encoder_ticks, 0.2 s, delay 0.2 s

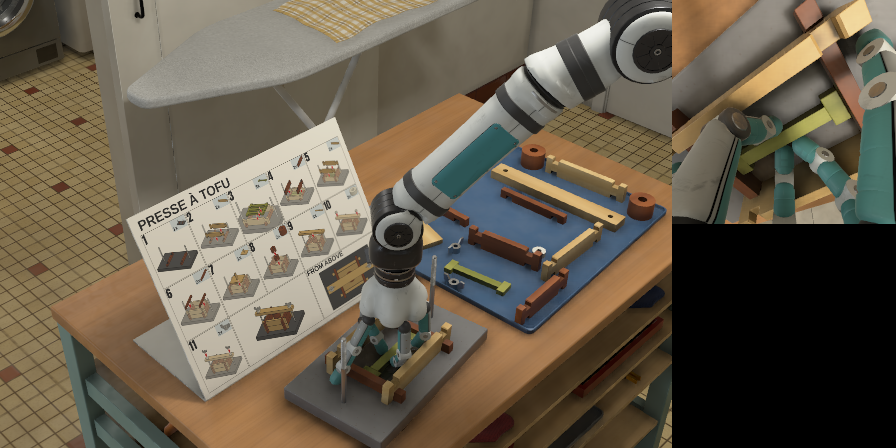R joints -36 65 73 0 42 -142, 579 373 41, 0 0 -100, -100 4 0, 16, tips 0 -16 146, 91 -30 145, 9 13 146, -9 13 146, -100 -33 140. Torso joints 888. Base. Camera 15 1333 1086, 46 -67 -59, -82 -57 -1
1642,2787,2879,2046,2525,430,16,0,-16,146,91,-30,145,9,13,146,-9,13,146,-100,-33,140,888,0,0,2048

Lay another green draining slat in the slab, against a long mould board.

1642,2722,2913,2046,2555,431,17,0,-17,146,102,-33,139,9,13,146,-10,14,146,-106,-35,135,888,0,0,2048
